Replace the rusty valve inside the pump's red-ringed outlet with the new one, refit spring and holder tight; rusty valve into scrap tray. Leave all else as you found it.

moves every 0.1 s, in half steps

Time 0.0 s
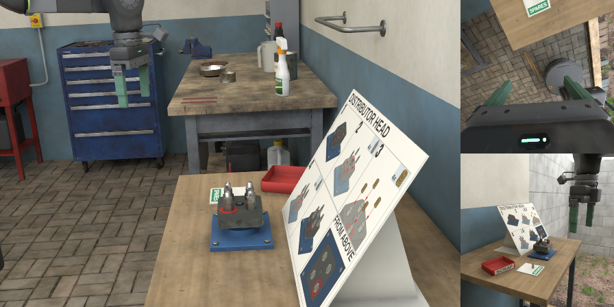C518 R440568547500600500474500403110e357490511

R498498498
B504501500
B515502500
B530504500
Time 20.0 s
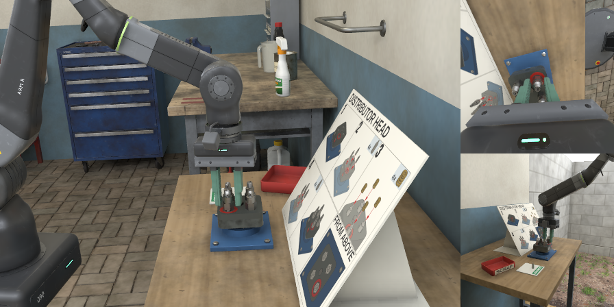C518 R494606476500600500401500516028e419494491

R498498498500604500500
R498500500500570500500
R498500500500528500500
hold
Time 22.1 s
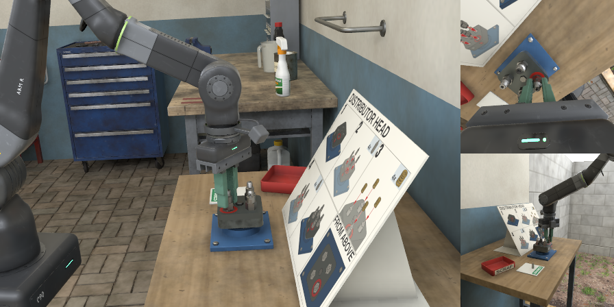C518 R493606476500600501448500415018e419494491

R502498500498394498500
R502498500500392498500
R502498500500392498500
R502498502500394498500
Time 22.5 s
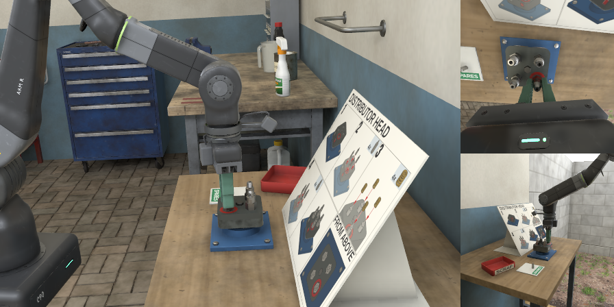C518 R493606476500600500526500403018e419494491

R502498502500394498500
R502498502500394498500
R502498504500394498500
R502498504500394498500
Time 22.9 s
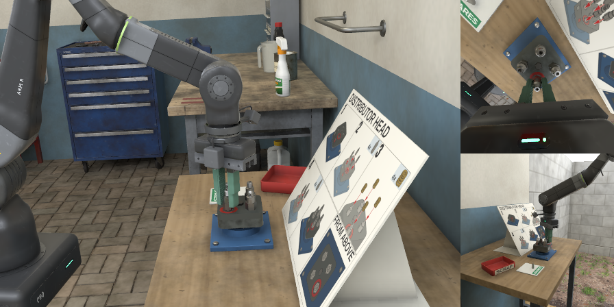C518 R494606476500600500582500443018e419495491

R500498504500394498500
R500498504500394498500
R500498504500394498500
R500498504500392498500
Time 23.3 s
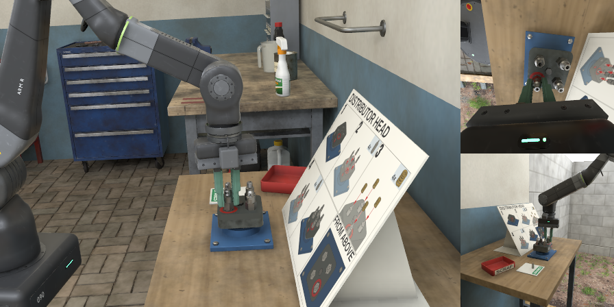C518 R494606476500600500596500529018e419495491

R498498504500392498500
R498498504502394498500
R498498504502394498500
R498498504500396498500
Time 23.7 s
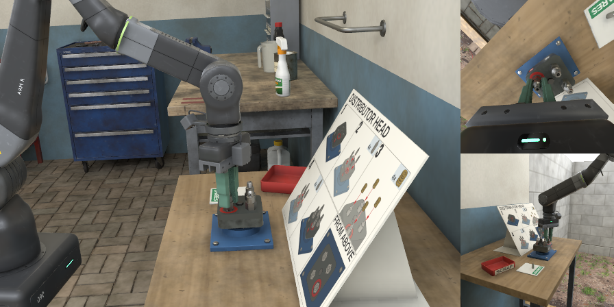C518 R494606476500600500545500589018e419494491

R497498504500430500500
R496498502502472500500
hold
hold
R496498502500502500510
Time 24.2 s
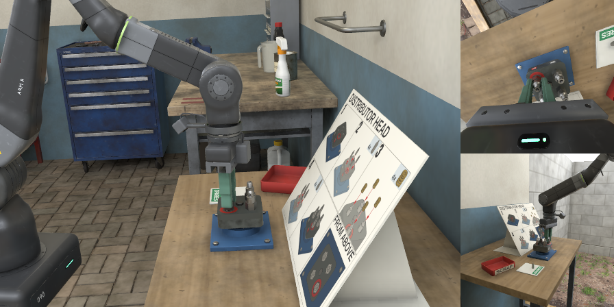C518 R494606476501600500524500597018e419494491

hold
hold
hold
hold
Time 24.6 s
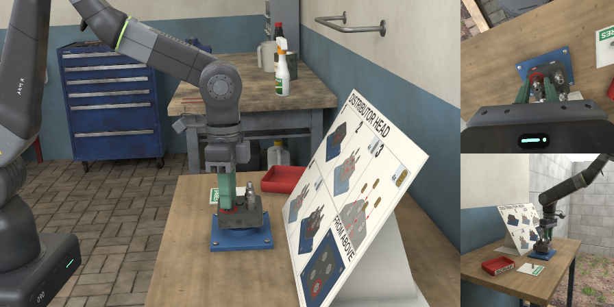C518 R494606476501600500525500597028e419494491

hold
R500500500500504500500
R498500500500534500500
R498498500502574500500
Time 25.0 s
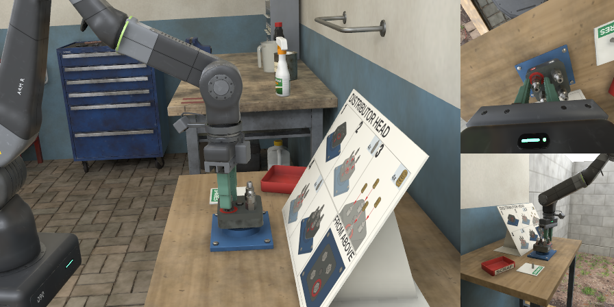C518 R494606476500600500535500594028e419494491

R498498500502596500500
R498498500500600500500
R498500500500600500500
R498498500500600500500
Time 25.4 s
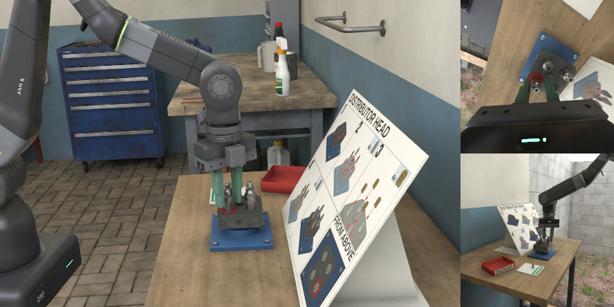C518 R494606476501600500589499546028e419494491

R498498498500600500500
R498498500500600500500
R496500500502600500500
R498498500502600500500
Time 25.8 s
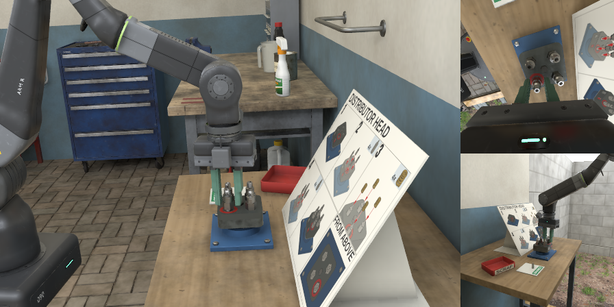C518 R494606476501600500596500472028e419494491

R498498498500600500500
R498498500500600500500
R498500500500602500500
R498498500500602500500
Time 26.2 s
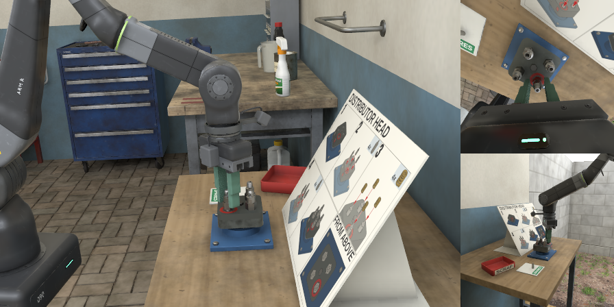C518 R494606476501600500550500413028e419494491

R498498500502600500500
R498498500502600500500
R498500500500600500500
R498500500500600500500
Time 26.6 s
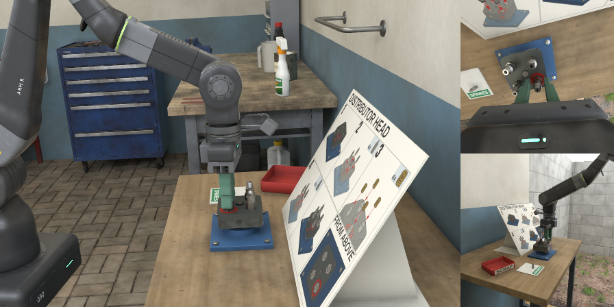C518 R494606476501600500476500403028e419494491

R498498500502600500500
R498498500502600500500
R498498500500600500500
R498498500500598500500
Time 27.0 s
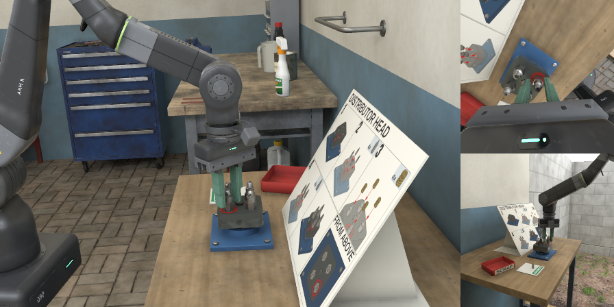C518 R494606476500600500416500446028e419494491

R498498500500566500500
R498498498500526500500
hold
R498500500500500500472
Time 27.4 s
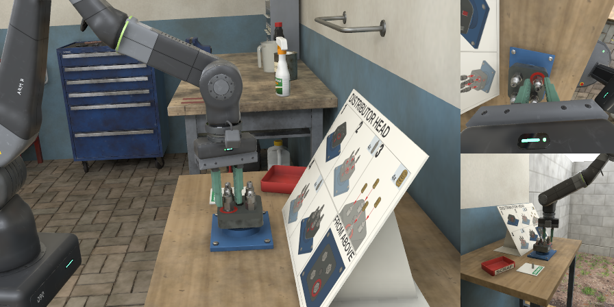C518 R494606476500600500404500473028e419494491

hold
hold
hold
R500498500
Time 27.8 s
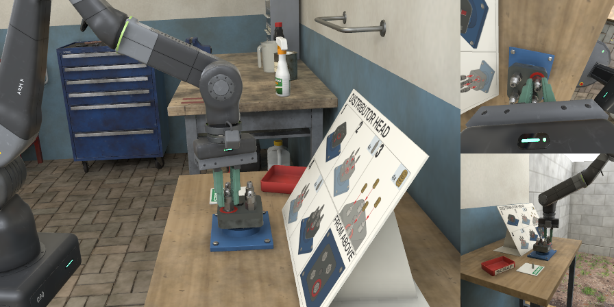C518 R494606476500600500404500473018e419495491

hold
R500498500502496498500
R500498500502464498500
R500496500500422498500
R500496500500398498500
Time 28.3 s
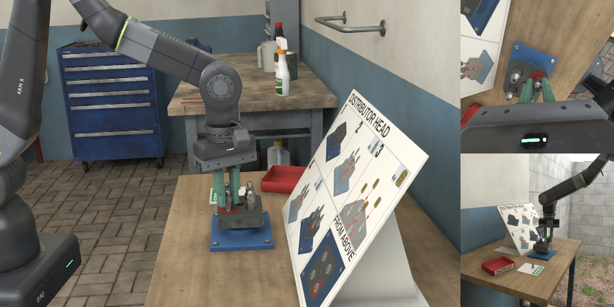C518 R494606476500600500415500447018e419494491

R500494500500392498500
R500494500500392498500
R500494500500392498500
R500494502500392498500
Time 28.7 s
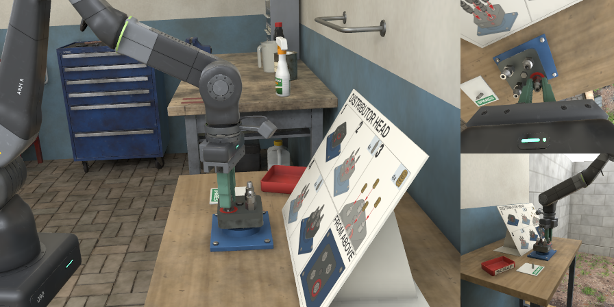C518 R494606476500600500480500402018e419494491

R500494502500392498500
R500494502500392498500
R500494502500394498500
R500494502500394498500
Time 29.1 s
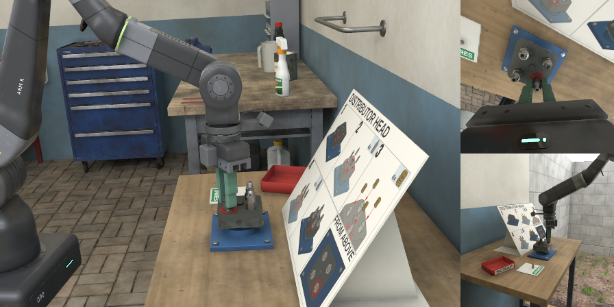C518 R494606476500600500556500417018e419494491

R500494502500392498500
R500494502500392498500
R500494502500392498500
R500494502500392498500
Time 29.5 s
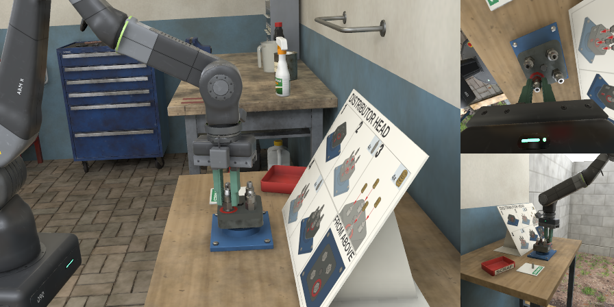C518 R494606476500600500599500484018e419494491

R500494502500392498500
R500494502500392498500
R498494502500394498500
R498494502500428498500
